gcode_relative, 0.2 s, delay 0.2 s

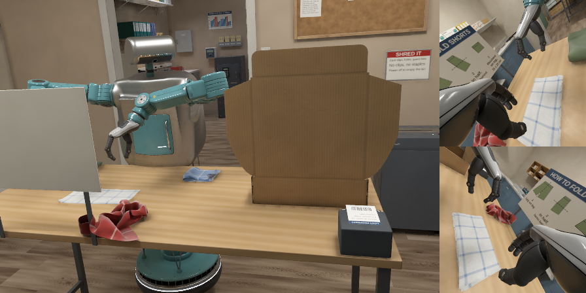R 488 -203 154, 11 9 -99, 77 62 14, 40, tips 15 19 124, 21 74 126, 4 74 125. L 464 17 153, 11 -8 -99, -80 58 -14, 40, tips 15 -19 124, 22 -74 125, 4 -74 125. Base. Camera 1653 757 536, -93 -27 -27, -26 96 -7

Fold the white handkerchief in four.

T1 G91 G1 X0.0 Y0.0 Z0.0 A0.0 B0.0 C0.0 S40.1
T2 G91 G1 X0.0 Y0.0 Z0.0 A0.0 B0.0 C0.0 S40.0
M100 (base) -0.9 -0.2 0.0
